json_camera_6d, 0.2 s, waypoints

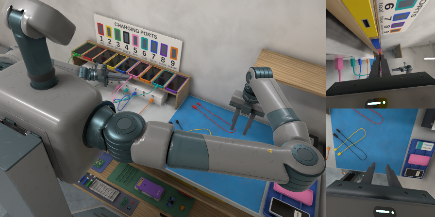R 308 84 1027, -6 73 68, 88 36 -31, 40. L -203 -175 1440, 100 9 -2, 6 -73 -68, 6. Base. Camera 1839, 6 -73 -68
{"right": {"position": [0.308, 0.084, 1.027], "rotation": [0.475, -0.577, 0.664, 0.878, 0.364, -0.312], "gripper": 0.040}, "left": {"position": [-0.203, -0.175, 1.440], "rotation": [0.077, -0.679, 0.730, 0.056, -0.728, -0.683], "gripper": 0.006}, "base": [0.000, 0.000, 0.000]}

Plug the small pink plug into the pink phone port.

{"right": {"position": [0.308, 0.084, 1.027], "rotation": [0.475, -0.577, 0.664, 0.878, 0.364, -0.312], "gripper": 0.040}, "left": {"position": [-0.200, -0.178, 1.444], "rotation": [0.074, -0.680, 0.730, 0.056, -0.728, -0.684], "gripper": 0.000}, "base": [0.000, 0.000, 0.000]}
